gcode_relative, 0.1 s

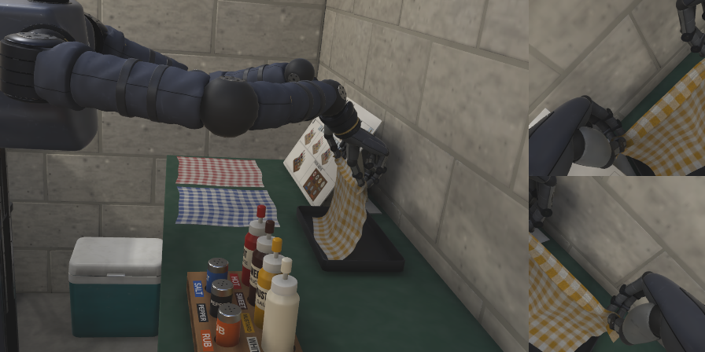R 707 -75 195, 7 2 -100, 97 22 7, 0, tips 16 44 122, 23 56 125, 6 56 124, -10 43 56, -22 42 51. L 706 127 195, 7 -2 -100, -98 20 -8, 0, tips 17 -45 122, 21 -59 125, 4 -57 125, -13 -54 121, -28 -56 109. Base. Camera 300 -1231 605, 15 93 -33, 99 -13 9

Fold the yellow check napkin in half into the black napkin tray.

T1 G91 G1 X2.4 Y0.1 Z-1.6
T2 G91 G1 X2.3 Y0.0 Z-1.6 A0.1 B0.2 C-0.1 S0.0
